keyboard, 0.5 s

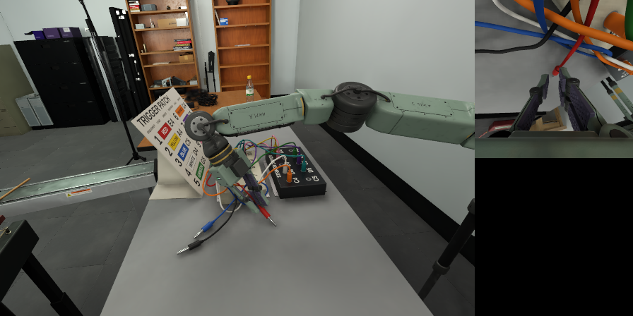R 27 388 445, 51 85 -15, 65 -26 71, 18. Base. Camera 447, -3 49 87, 100 6 0

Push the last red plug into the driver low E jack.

> d5 f1 s2 i5 e2 j5
